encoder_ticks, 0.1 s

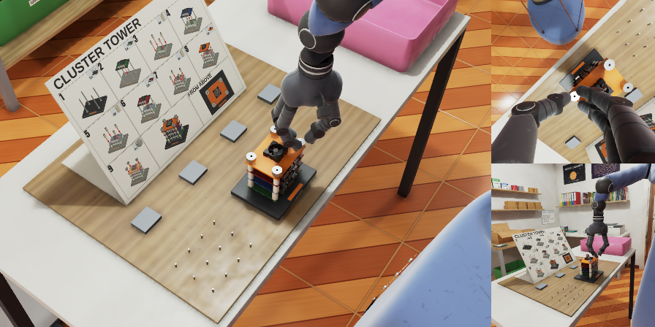R joints 125 34 -111 136 -67 18 128, 530 -98 145, 2 4 -100, 45 89 4, 9, tips 0 -15 176, 15 14 178, -15 19 180. Torso joints 555. Camera -79 463 1088, 51 -35 -78, -57 -82 0
3474,2435,784,3593,1286,2256,3500,9,0,-15,176,15,14,178,-15,19,180,555

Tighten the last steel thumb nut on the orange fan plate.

3476,2437,779,3586,1291,2268,3270,16,0,-18,176,15,19,178,-15,20,179,554
